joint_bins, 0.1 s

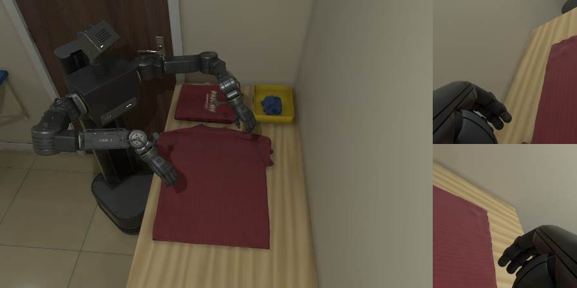R joints 122 34 -117 103 71 -54 71, 594 -94 203, 14 1 -99, 98 14 14, 38, tips 13 14 104, 18 64 105, 3 65 105, -10 64 102, -23 66 92. L joints 87 58 -72 92 67 -66 31, 628 299 204, 14 -1 -99, -99 9 -14, 37, tips 13 -14 105, 18 -64 105, 3 -64 105, -11 -64 102, -23 -66 92. Torso joints 628. Base. Camera 1235 -499 1265, -45 47 -76, 72 70 1

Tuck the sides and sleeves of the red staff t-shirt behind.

128 128 128 128 128 128 127 119 128 128 128 128 128 128 128 128 128 128 128 128 128 128 128 128 127 128 128 128 128 128 118 128 128 128 128 128 128 128 128 128 128 128 128 128 128 128 128 133 122 132
